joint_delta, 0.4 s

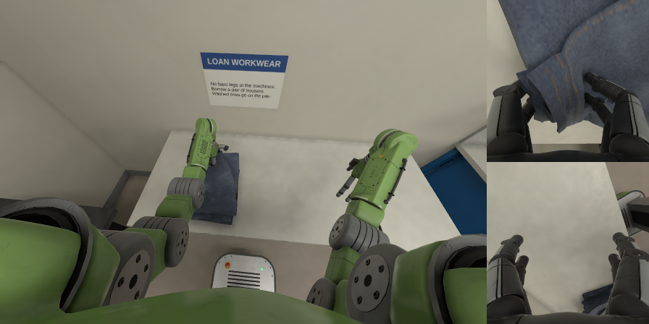R joints 30 -14 86 38 125 141 -54, 456 -410 264, 0 0 -100, -86 51 0, 126, tips 19 -74 146, 18 74 146, -18 75 146, -18 -74 146. L joints 2 24 26 45 141 116 138, 610 214 133, 0 1 -100, -100 3 0, 53, tips 19 31 146, 18 -38 147, -18 -38 147, -18 31 147. Torso joints 844. Base. Camera 106 5 880, 56 5 -82, 9 -100 0

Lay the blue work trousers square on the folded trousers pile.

Rt500501500i500500500m500500500r500500500 L500497493517520467519544t500523500i500473497m500474497r500522500 B500500500
